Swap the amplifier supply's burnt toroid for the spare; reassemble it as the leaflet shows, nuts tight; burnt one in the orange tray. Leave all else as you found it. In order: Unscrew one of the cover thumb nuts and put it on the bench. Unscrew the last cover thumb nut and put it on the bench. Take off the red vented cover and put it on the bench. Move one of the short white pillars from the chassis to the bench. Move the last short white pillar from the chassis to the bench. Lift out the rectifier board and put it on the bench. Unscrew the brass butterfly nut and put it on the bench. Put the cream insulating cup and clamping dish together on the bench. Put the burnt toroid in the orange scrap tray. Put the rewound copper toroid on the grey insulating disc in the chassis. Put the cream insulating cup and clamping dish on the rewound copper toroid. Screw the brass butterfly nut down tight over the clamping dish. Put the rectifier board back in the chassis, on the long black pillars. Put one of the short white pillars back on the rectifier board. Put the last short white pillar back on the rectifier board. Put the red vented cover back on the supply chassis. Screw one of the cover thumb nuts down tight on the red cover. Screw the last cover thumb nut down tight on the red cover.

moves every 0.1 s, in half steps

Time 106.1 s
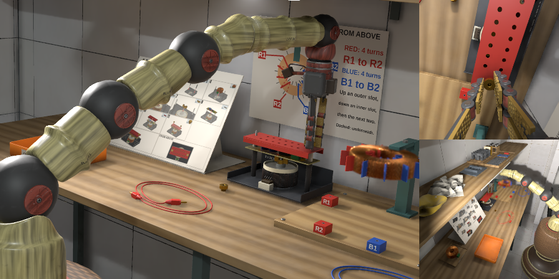C515 R575618683500600500531500595019e497559612

R496492499502380501500
R496490499502380501500
R496490499502380501500
R496490499500380500500
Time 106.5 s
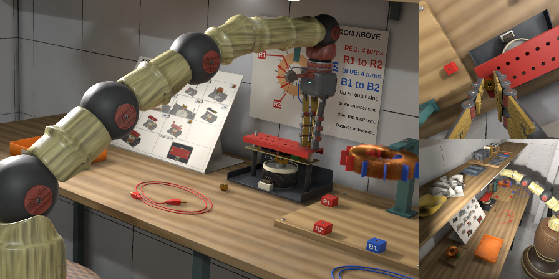C515 R575618683500600500459500591019e497559612

R496492499501380498500
R494492501503380500500
R494492501502380501500
R493492499502380501500
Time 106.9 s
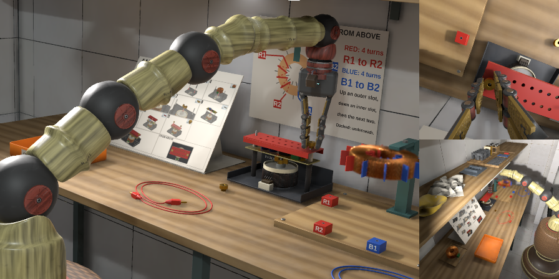C515 R575618683500600500402500520019e497559612

R493490499502380501500
R493492499502380501500
R493492499502380501500
R493492499502380501500
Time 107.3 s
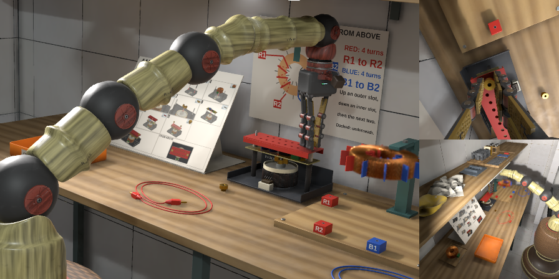C515 R575618683500600500420500441019e497559612

R493492499502382501500
R493492499500382500500
R494494498500380500500
R494498498500384500500
